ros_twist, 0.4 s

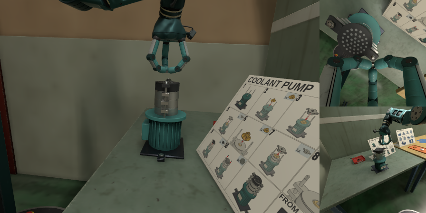R 591 -41 259, 0 0 -100, 13 -99 0, 8, tips 0 -12 135, 11 6 136, -11 6 135. Base. Camera 580 -582 287, -1 97 -23, 100 2 5

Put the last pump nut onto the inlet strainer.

twist: {linear: {x: 0.003, y: 0.000, z: -0.030}, angular: {x: 0.00, y: 0.00, z: 0.00}}
gripper: {position: 0.000}
thumb: {thumb_x: 0.000, thumb_y: 0.000, thumb_z: 0.000}
index: {index_x: 0.000, index_y: 0.000, index_z: 0.000}
middle: {middle_x: 0.000, middle_y: 0.000, middle_z: 0.000}
cmd_vel: {linear: {x: 0.000, y: 0.000}, angular: {z: 0.000}}
